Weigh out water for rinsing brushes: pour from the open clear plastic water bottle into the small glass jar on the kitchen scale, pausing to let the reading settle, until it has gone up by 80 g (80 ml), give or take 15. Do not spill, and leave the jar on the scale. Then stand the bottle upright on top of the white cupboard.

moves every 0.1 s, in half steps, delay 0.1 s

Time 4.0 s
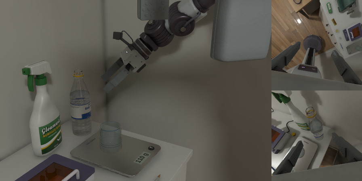C522 R473587479428569489485500599092e568500455 L507508296500600500473500596104e578443276

R445550489
R442552489
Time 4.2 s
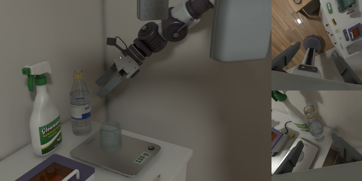C522 R467593478428569489485500599092e564506456 L507508296500600500473500596104e578443276

R445550489
R449546491
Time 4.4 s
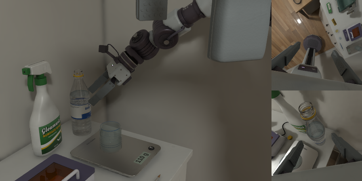C522 R461598477428569489485500599092e560513456 L507508297501600500473501596104e578443276

R459538492
R470528493
